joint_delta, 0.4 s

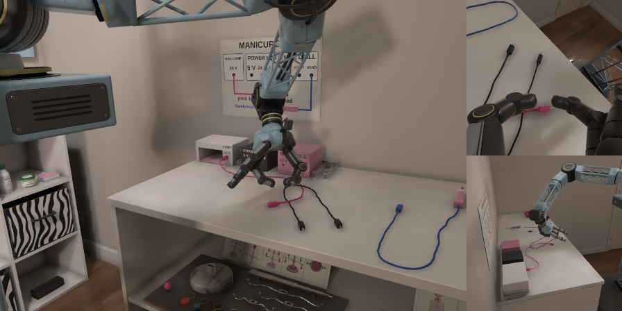R joints 35 82 56 93 102 -93 82, 635 -100 68, -43 -44 -79, -83 53 15, 24, tips 0 -25 158, 30 125 157, 0 23 160, -30 124 158. Torso joints 656. Base. Camera -128 -655 420, 70 66 -27, 68 -73 -4

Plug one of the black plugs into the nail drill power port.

R592501492511515534572501t500500500i500500500m500500500r500501499 T503 B500500500
